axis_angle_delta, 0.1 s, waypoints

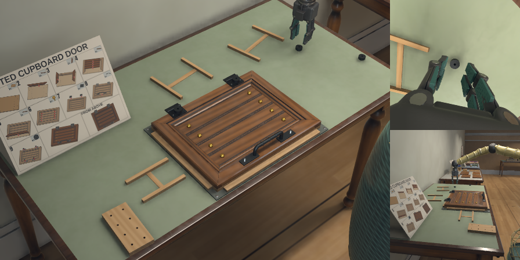R 905 -493 65, 0 0 -100, -96 -28 0, 42. Base. Camera -282 962 1361, 56 -44 -70, -61 -79 1

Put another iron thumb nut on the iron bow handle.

position: 0.0 0.1 -0.5; rotation: -0.41 -0.10 -0.90 0.4
base: 0.0 0.0 0.0
